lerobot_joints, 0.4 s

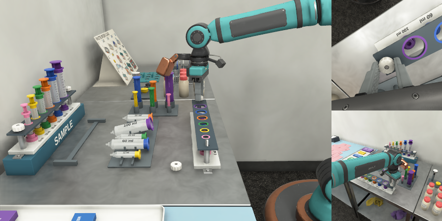R joints 35 -7 108 0 78 5, 492 -298 83, 0 0 -100, 63 77 0, 28. Camera 941 641 430, -29 -88 -36, -94 33 -4
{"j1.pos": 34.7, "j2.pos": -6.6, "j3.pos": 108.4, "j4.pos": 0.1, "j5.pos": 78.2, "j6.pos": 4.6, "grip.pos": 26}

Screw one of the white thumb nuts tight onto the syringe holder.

{"j1.pos": 34.5, "j2.pos": -6.7, "j3.pos": 108.5, "j4.pos": -0.2, "j5.pos": 77.9, "j6.pos": 5.4, "grip.pos": 40}
